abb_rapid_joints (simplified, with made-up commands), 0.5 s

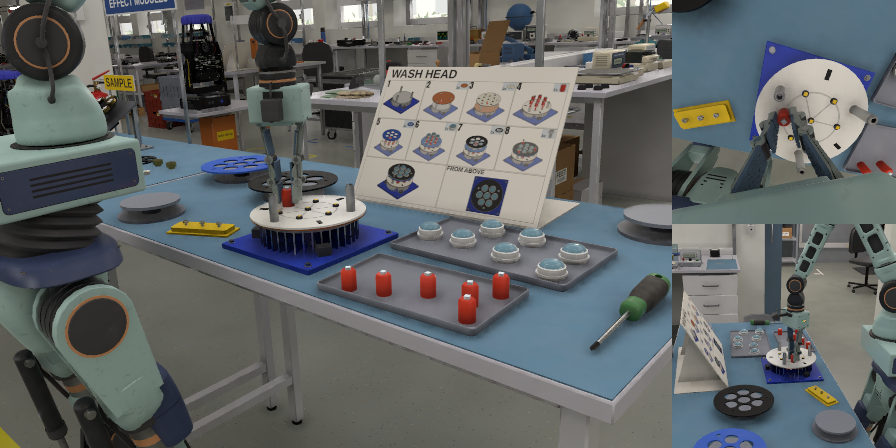R joints 27 24 3 133 -4 23 -51, 346 -142 89, 0 0 -100, 50 -86 0, 20. Torso joints 439. Base. Camera -380 -1000 371, 67 68 -30, 70 -71 -6
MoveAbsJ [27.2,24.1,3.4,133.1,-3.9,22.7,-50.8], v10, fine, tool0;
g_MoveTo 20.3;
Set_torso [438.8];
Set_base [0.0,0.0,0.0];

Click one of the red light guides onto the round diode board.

MoveAbsJ [27.1,23.7,3.4,132.9,-3.8,23.6,-50.8], v10, fine, tool0;
g_MoveTo 0.0;
